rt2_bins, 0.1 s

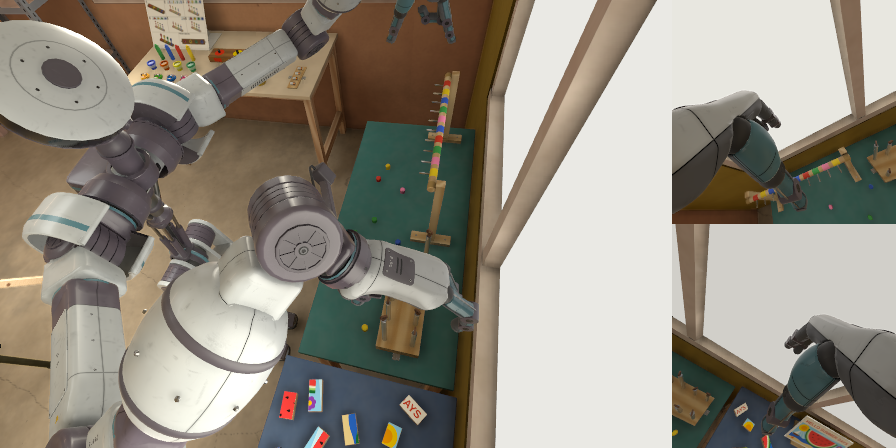R 711 -263 744, 0 0 -100, 100 0 0, 119, tips 21 -14 152, 30 130 154, 6 130 155. L 677 391 760, 0 0 -100, -100 0 0, 83, tips 22 14 152, 22 -126 154, 8 -54 93. Base. Camera 711 -451 1253, -22 51 -83, 97 21 -13

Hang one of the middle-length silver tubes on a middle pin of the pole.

0 128 128 128 128 128 128 0 128 128 128 128 128 128 128 128 128 128 128 128 128 128 128 76 128 128 128 128 128 128 128 128 128 130 116 126
